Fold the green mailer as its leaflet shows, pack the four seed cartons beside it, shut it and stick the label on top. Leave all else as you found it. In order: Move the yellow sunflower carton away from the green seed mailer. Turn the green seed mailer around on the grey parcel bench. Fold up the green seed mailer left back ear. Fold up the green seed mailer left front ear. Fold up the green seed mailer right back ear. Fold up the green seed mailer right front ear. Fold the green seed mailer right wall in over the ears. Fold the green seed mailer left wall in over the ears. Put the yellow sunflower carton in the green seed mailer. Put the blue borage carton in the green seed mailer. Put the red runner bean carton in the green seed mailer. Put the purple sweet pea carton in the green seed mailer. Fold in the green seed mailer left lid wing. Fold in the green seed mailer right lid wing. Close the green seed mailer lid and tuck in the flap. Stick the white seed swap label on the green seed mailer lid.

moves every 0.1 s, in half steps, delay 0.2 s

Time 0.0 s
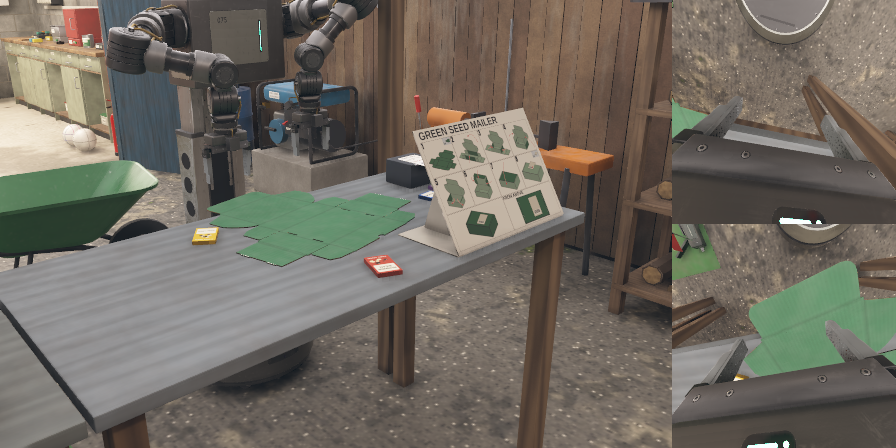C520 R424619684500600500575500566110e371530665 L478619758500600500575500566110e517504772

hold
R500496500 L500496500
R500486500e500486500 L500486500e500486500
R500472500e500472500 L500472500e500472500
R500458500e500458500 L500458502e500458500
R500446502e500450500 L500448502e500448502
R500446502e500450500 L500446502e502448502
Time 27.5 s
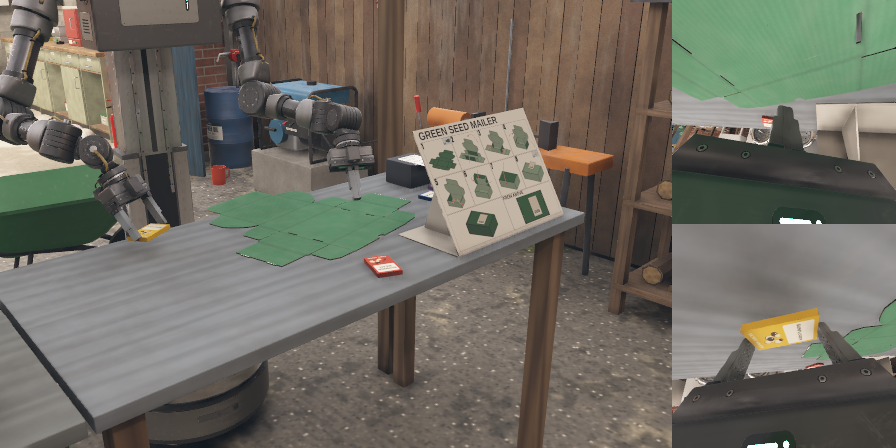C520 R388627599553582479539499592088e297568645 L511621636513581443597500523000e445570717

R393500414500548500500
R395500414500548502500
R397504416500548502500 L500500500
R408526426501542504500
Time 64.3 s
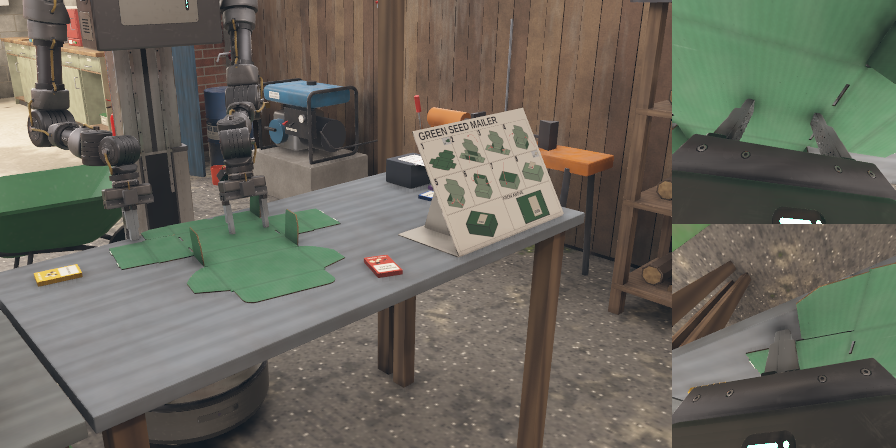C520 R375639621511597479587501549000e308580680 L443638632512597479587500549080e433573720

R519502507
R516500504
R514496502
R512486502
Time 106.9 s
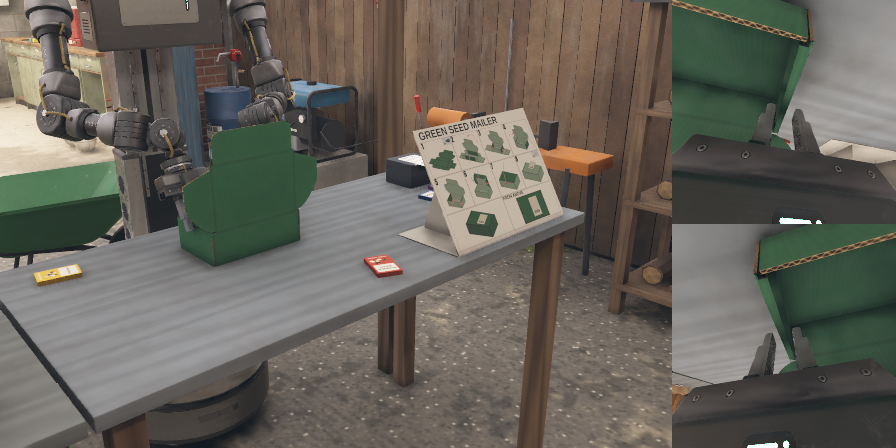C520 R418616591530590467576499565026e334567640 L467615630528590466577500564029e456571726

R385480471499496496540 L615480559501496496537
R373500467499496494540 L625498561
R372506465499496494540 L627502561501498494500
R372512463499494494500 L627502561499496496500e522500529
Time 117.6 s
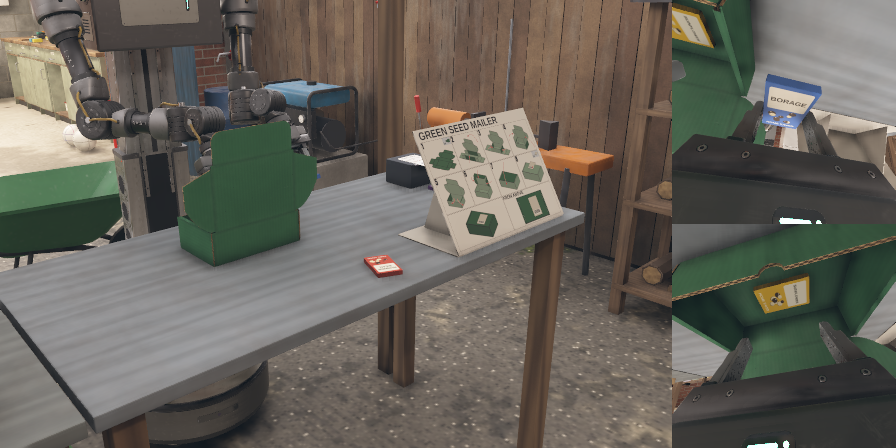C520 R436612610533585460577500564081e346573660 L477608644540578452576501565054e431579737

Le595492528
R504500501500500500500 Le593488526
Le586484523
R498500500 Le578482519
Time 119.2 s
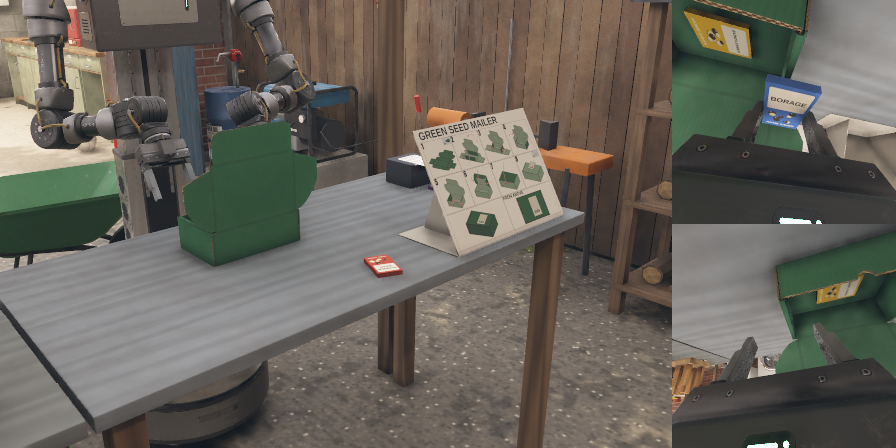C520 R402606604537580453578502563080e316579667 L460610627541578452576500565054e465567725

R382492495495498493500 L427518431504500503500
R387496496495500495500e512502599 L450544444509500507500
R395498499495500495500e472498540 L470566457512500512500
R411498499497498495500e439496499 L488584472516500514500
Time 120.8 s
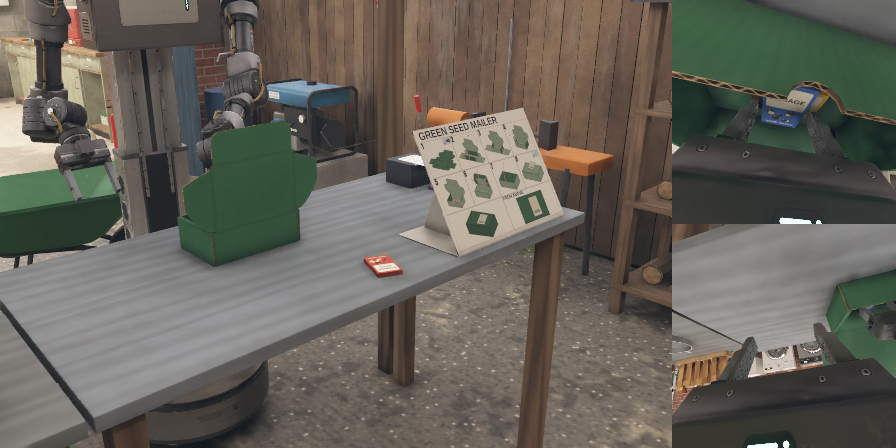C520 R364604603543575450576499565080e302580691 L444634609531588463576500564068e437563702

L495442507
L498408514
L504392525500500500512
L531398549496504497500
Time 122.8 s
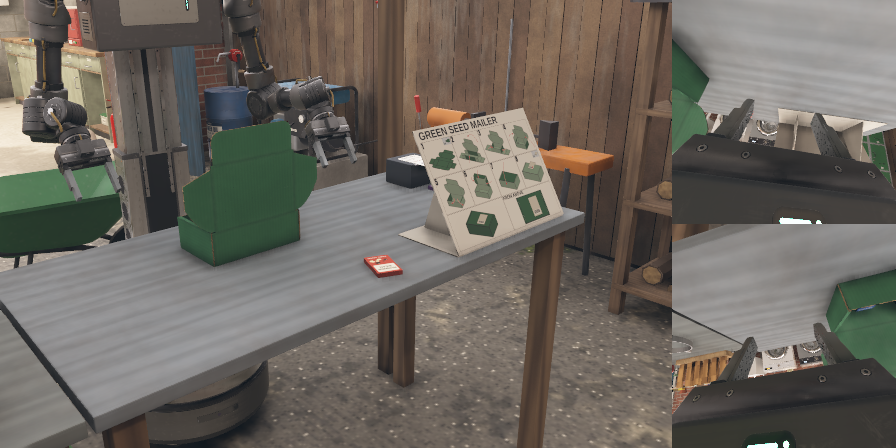C520 R364604603543575450576499565080e302580691 L503609681532577445586500551080e443580769

L508502513500500500500
hold
hold
hold
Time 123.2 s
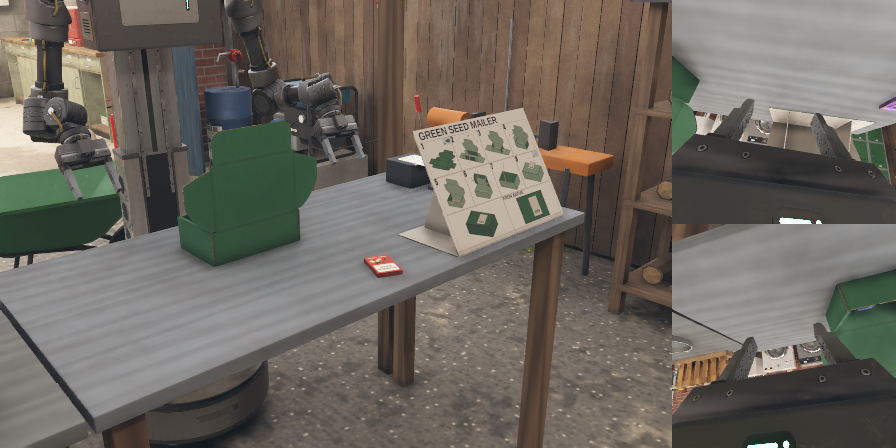C520 R364604603543575450576499565080e302580691 L507610688532577444587500550080e446578776

hold
hold
L498500500
hold
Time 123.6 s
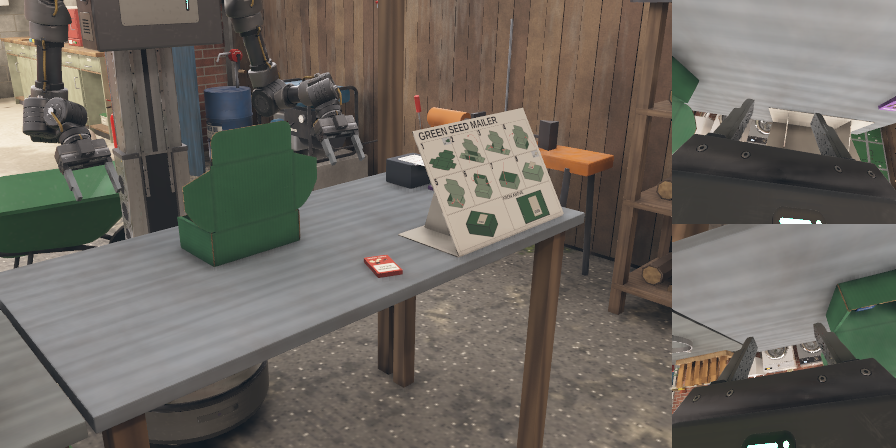C520 R364604603543575450576499565080e302580691 L507610688532577444587500550080e446578776

hold
hold
B501500500
B508500496
R500500500 B521500490
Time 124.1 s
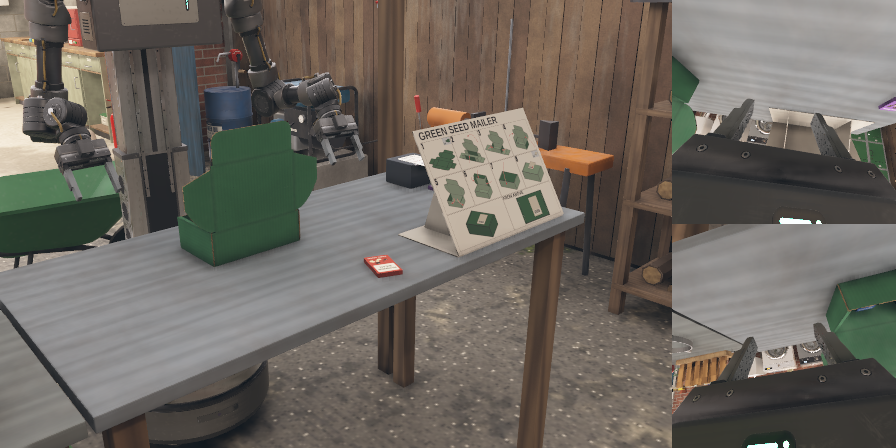C520 R364604603543575450576499565080e302580691 L507610688532577444587500550080e446578776

B535499482
B546499476
R503506490 L504504488 B554499473
B558499471
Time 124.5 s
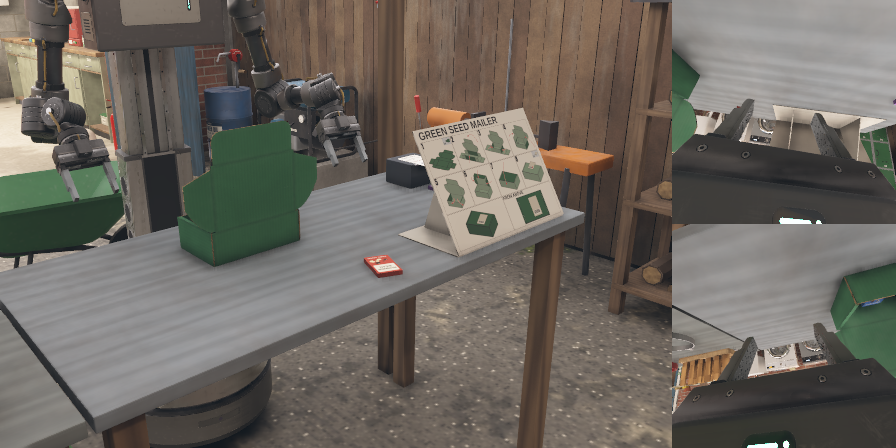C520 R364604598542574448578500562080e306580685 L509609678531576443588500548080e452578766

B558498469
B553498472
B545499478
B534499485
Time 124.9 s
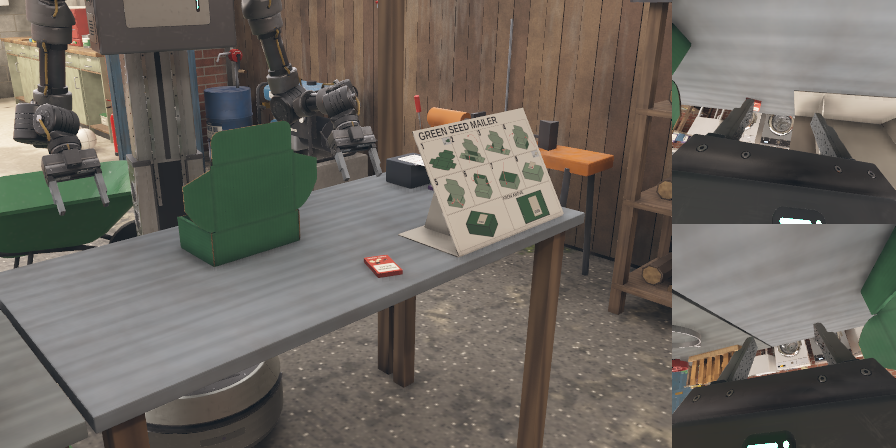C520 R364604576537575445583499555080e313580670 L516610643525577441592500540080e466578737

R499496506 B519500491
L499496508
hold
hold
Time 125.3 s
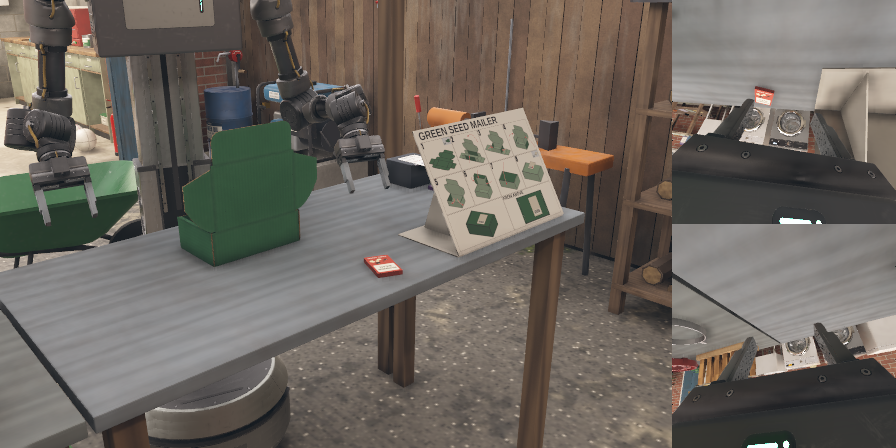C520 R364605562534575443586499551080e318580659 L519610621522577440594500535080e474578719

hold
hold
hold
hold
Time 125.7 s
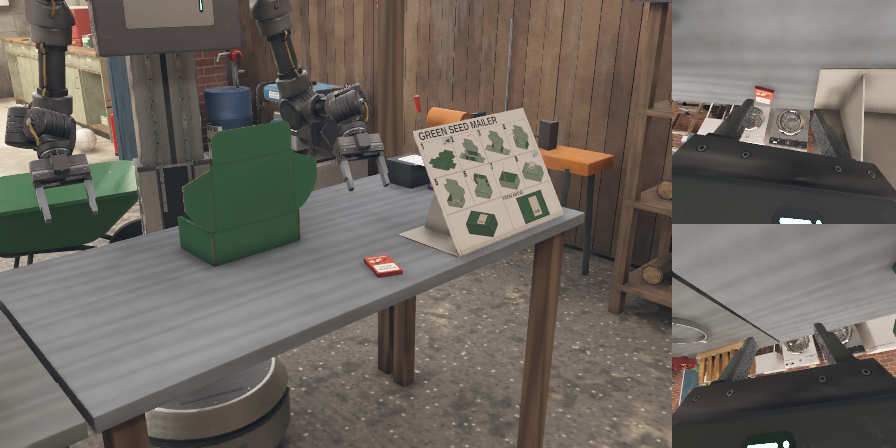C520 R363604564534575443586500551080e318580660 L519609623522577440594500535080e474578719

hold
hold
hold
hold
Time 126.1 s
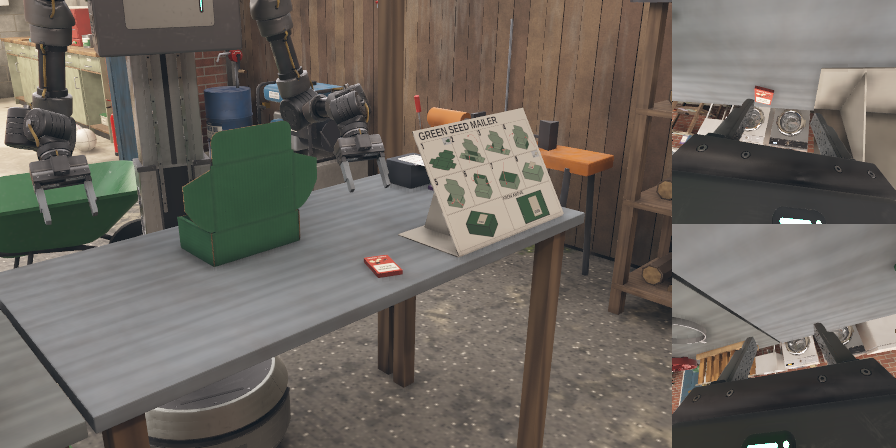C520 R364604563534575443586499551080e318580659 L519610623522577440594500535080e474578719

L504506472
L508512445502502500500
L513520409
L518526387504502499500
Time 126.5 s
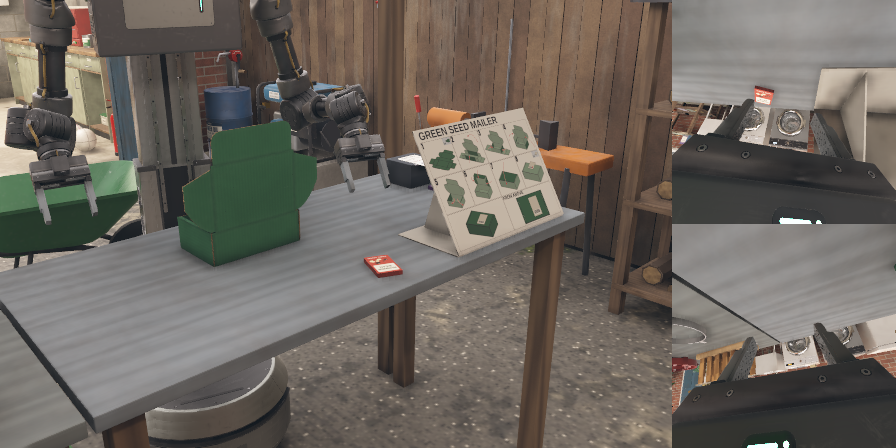C520 R364604563534575443586499551080e318580660 L519610619522577440594500535080e475578715

L518532373506502501500
L515532369508504501500
L513534370514504504500
L509532380517504507500
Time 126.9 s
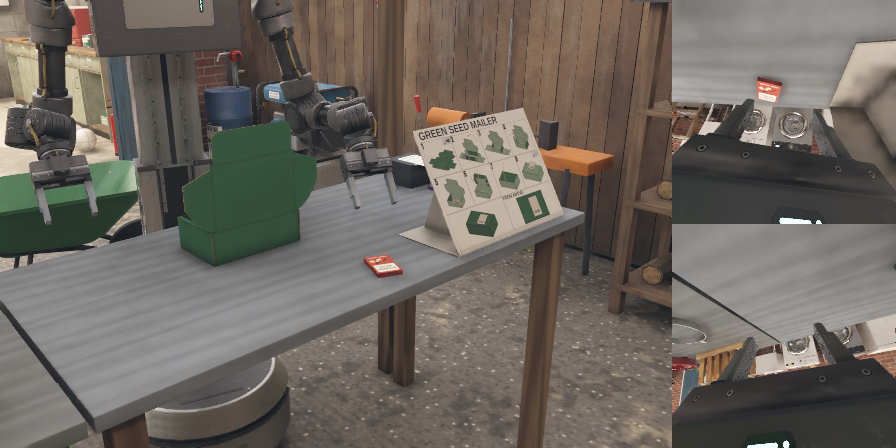C520 R364604563534575443586499551080e318580660 L522616597520579442594500533080e481576694

L506528400517502507500
L505520424514502504500
L502510460508500503500
L500502486
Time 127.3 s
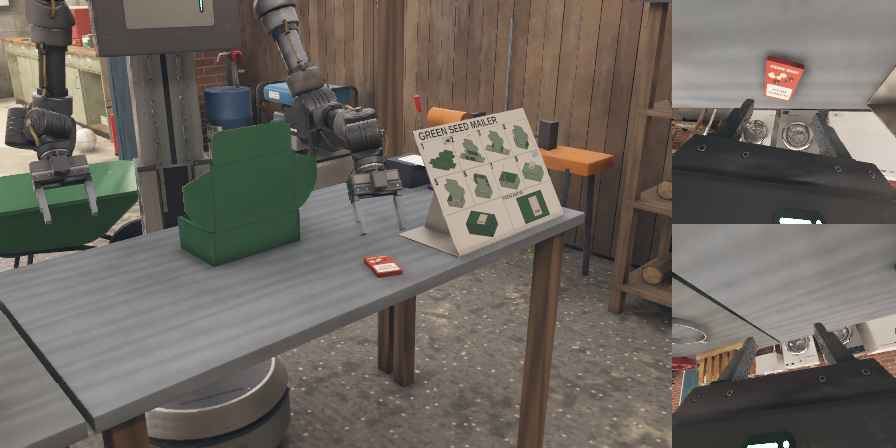C520 R364604563534575443586500551080e318580660 L524622577516585449595500531080e487570675

hold
hold
hold
hold
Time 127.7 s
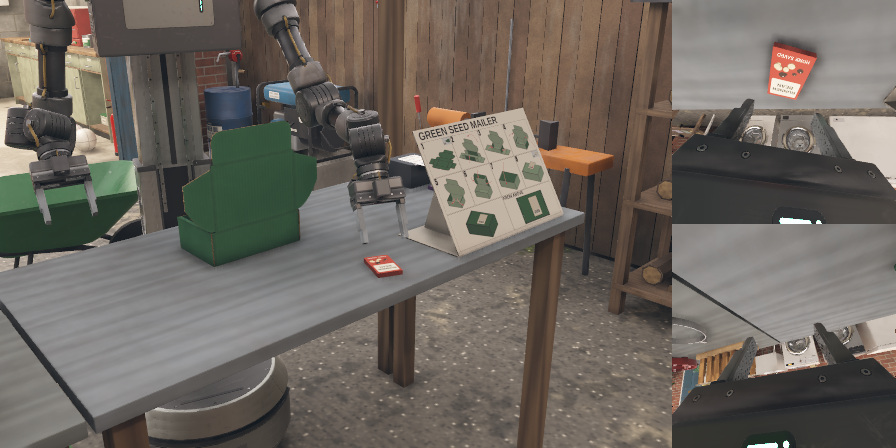C520 R364604563534575443586499551080e318580660 L524623572515587452595500531080e488566668

hold
L498500498
hold
hold
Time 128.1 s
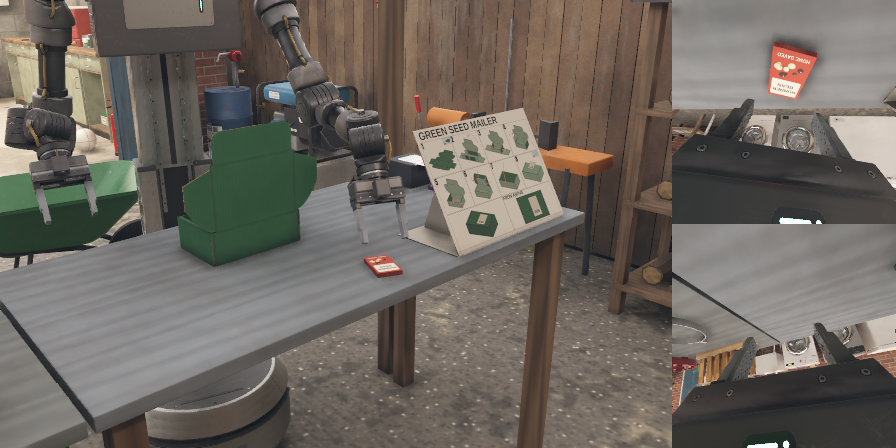C520 R364604563534575443586499551080e318580660 L524623572515587452595500531080e488567668

hold
L498518498506500501500
L498540498512500504500
L496558497514500504500
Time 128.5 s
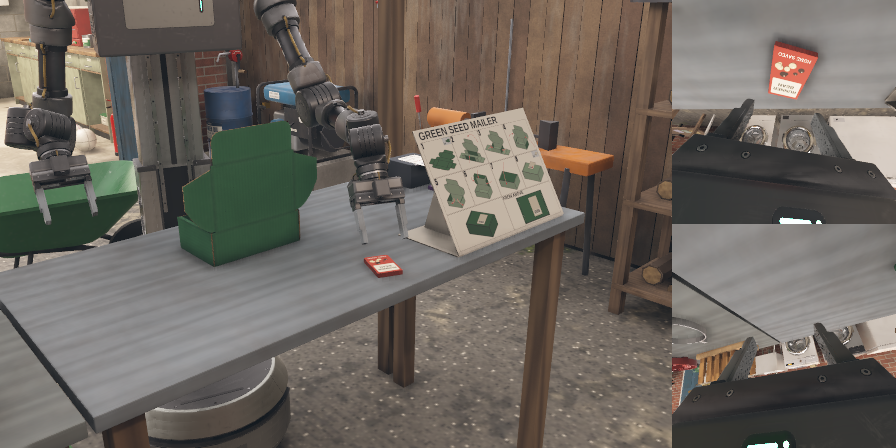C520 R363604563534575443586499551080e318580659 L524624571515587453595500531080e488566668

L496564497514500504500
L496554499
L500538500504500501500
L500520502502500500500
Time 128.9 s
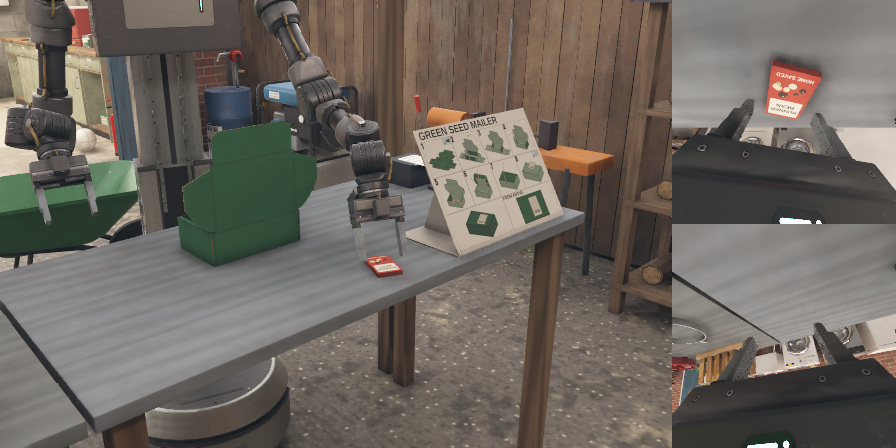C520 R364604563534575443586499551080e318580660 L524635570513591460595500531080e489563662

hold
hold
L500498500500500500470
hold
L500500500
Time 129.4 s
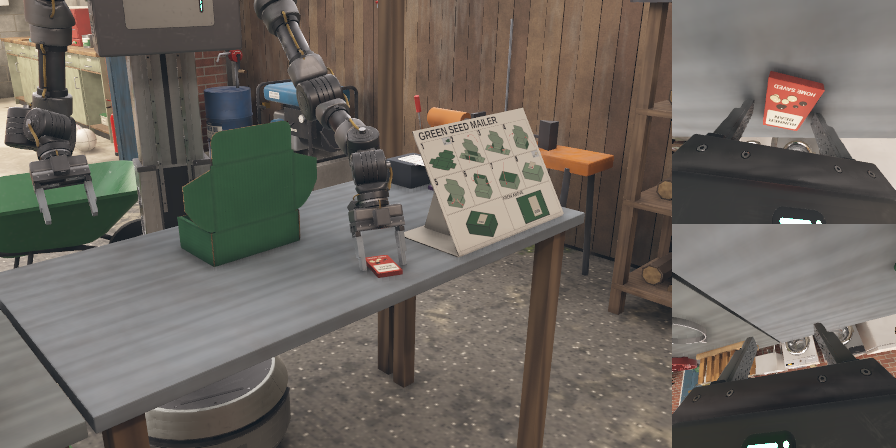C520 R364604563534575443586499551080e318580660 L523638571512591461595500531080e489560658

hold
hold
hold
hold
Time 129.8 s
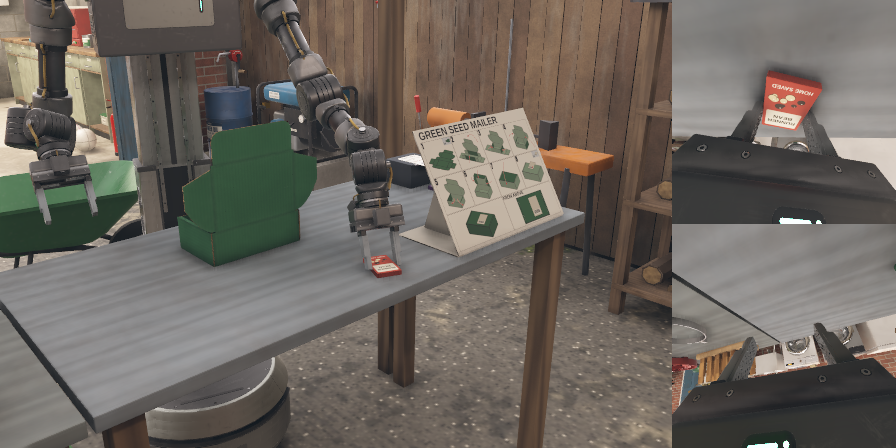C520 R363604563534575443586499551080e318580660 L523638571512591461595500531055e489560658

L500500500500500500494
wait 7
L502500502
hold
hold
hold
L499478504
L498454514498500500500
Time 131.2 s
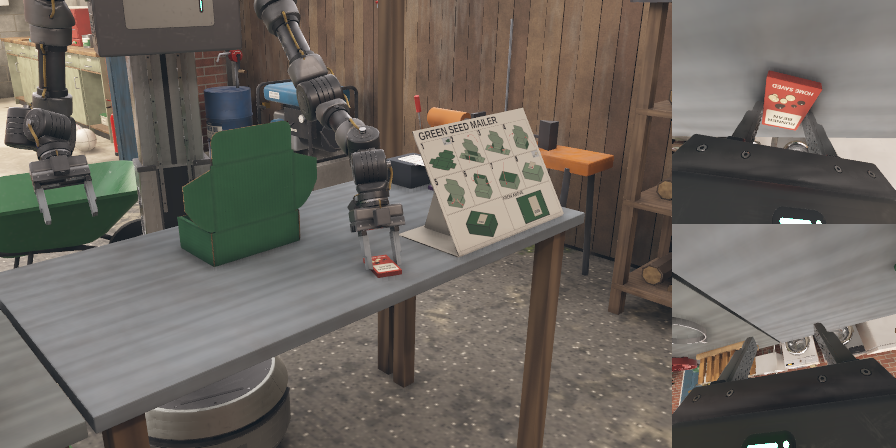C520 R364604563534575443586499551080e318580659 L524638571512591461595500531054e490560659

L496438544492500499500
L493438576488502498500
L491444602484502498500
L490450612482502497500
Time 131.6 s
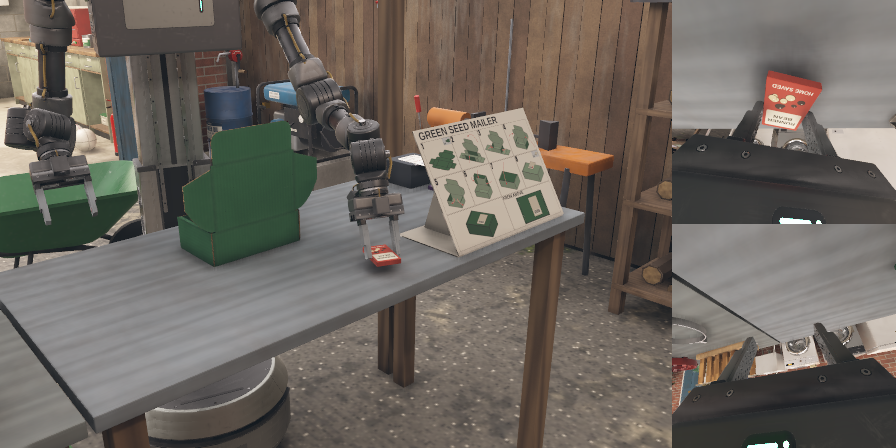C520 R364604563534575443586499551080e318580659 L523631574513591460595500531054e489565666

L485456617484500498500
L481460616488498496500
L477464616490496497500
L473466613491496495500
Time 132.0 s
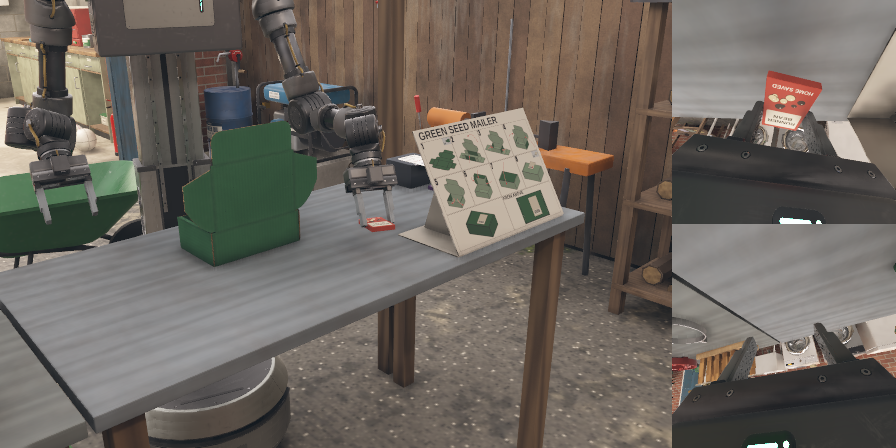C520 R364604563534575443586499551080e318580659 L521620598514585449595502530054e477578694

L472468611491496495500
L475470605493496495500
L479476586494496497500
L483484564496498499500
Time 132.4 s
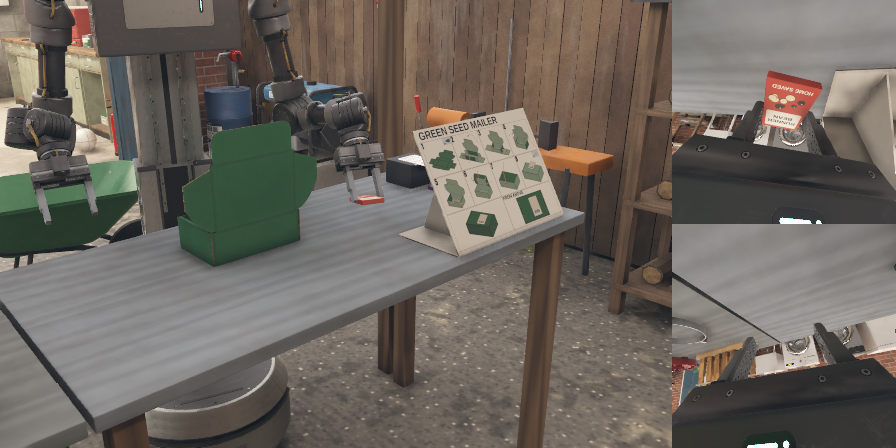C520 R363604563534575443586499551080e318580659 L517613617519581445595500533054e469580707

L489492533
L496498512498500500500
hold
L500500500
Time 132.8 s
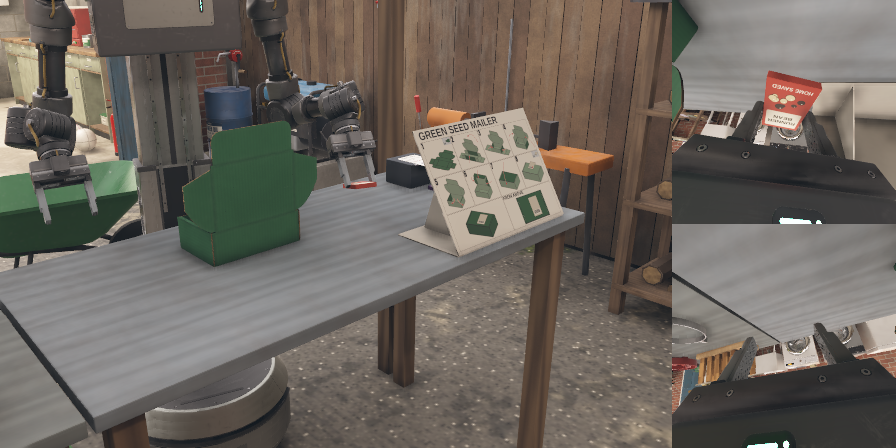C520 R363604563534575443586499551080e318580659 L513610631521579443594500534054e464580719

hold
B496500503
B484500512
B468499524
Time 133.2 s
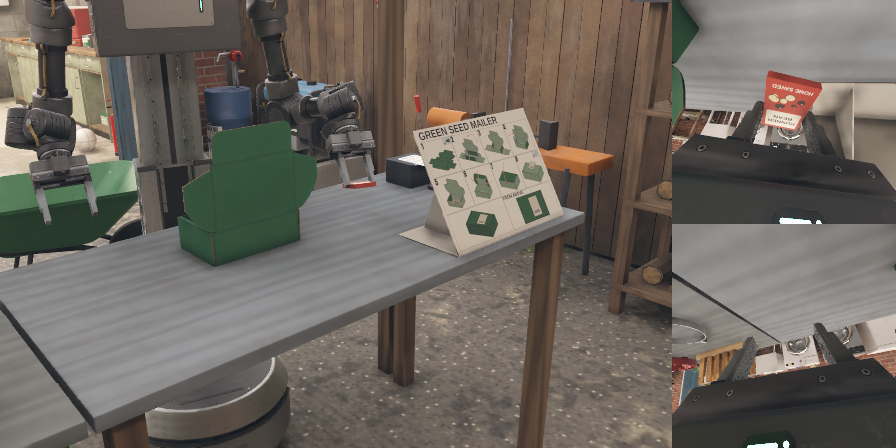C520 R363604563534575443586499551080e318580659 L513610631521579442594500534054e464580719

L497496510 B456498536
R498492512 L496494516 B450498540
B451498537
B458499532
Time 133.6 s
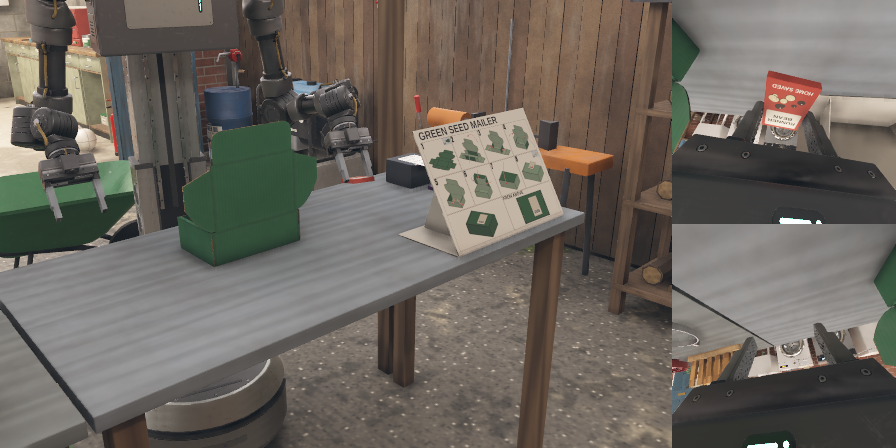C520 R367605573538575446583499556080e315580666 L512610650525579444592500540054e457580735

L501502490 B471499522
R501506492
R501504494 L503504490
hold
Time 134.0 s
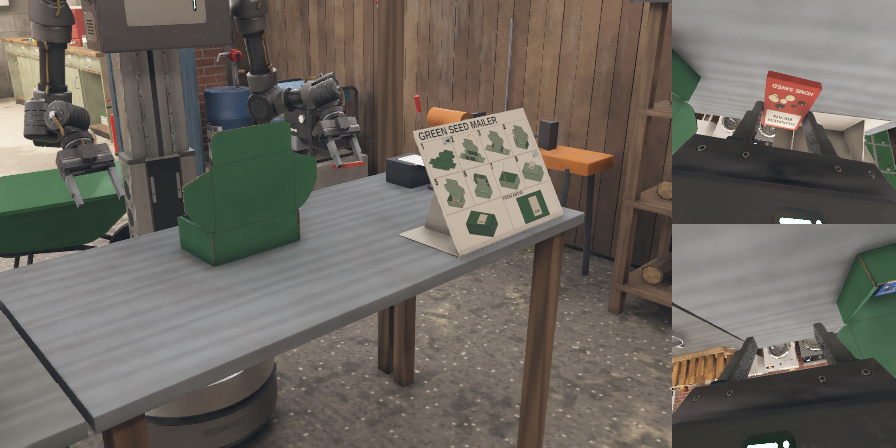C520 R371604589543574449577500564080e311580676 L507609680530578446587500549054e445580759

L503502496
hold
hold
hold
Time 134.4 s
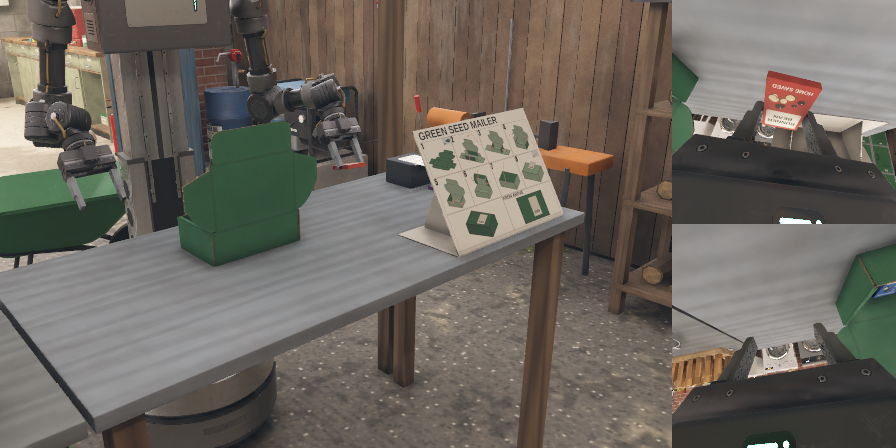C520 R371605588543575449577499564080e310580676 L508610679530579446587500549054e445580758

hold
hold
hold
hold
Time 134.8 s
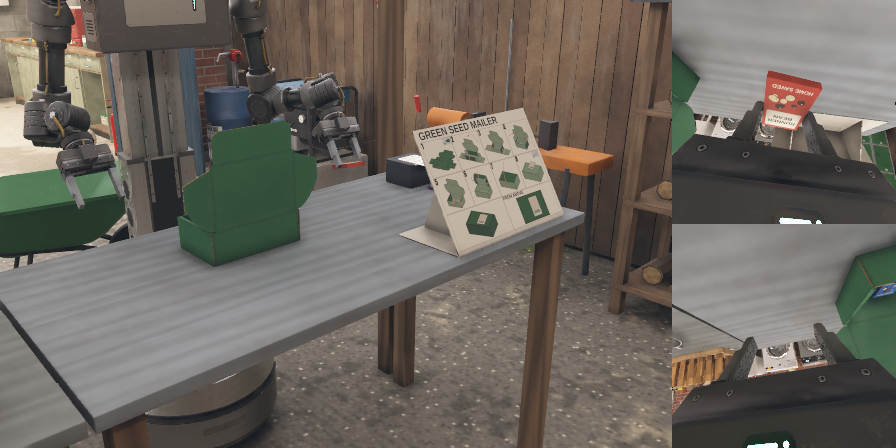C520 R371604589543575449577499564080e310580676 L508610679530579446587500549054e445580758

hold
Le522492527
Le545484555
Le559476567
